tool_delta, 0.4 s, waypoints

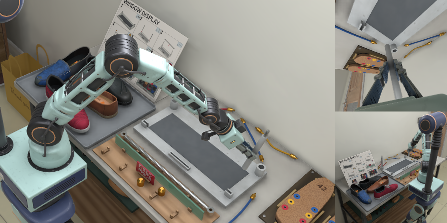R 410 1207 1111, 65 75 12, -18 0 98, 19. Base. Camera 1380, 7 68 73, 100 -10 0

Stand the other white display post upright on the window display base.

R460520546487476489481 B500500500
